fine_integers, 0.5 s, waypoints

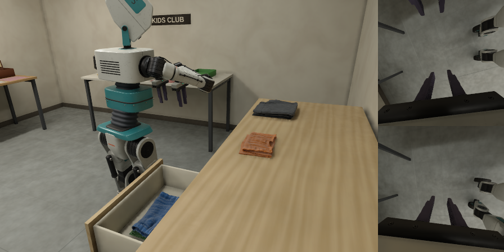R 430 -93 912, 16 0 -99, -99 0 -16, 40. L 430 92 911, 16 0 -99, -99 -1 -16, 40. Base. Camera -948 -1226 1436, 73 58 -36, 61 -79 -3
42957,-9267,91232,-21413,21367,-1756,4040,43009,9229,91122,-21507,21295,-1724,4042,0,0,0

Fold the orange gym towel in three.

42980,-9380,91199,-21410,21371,-1746,4040,43103,9136,91068,-21504,21301,-1707,4042,2896,-222,-1464
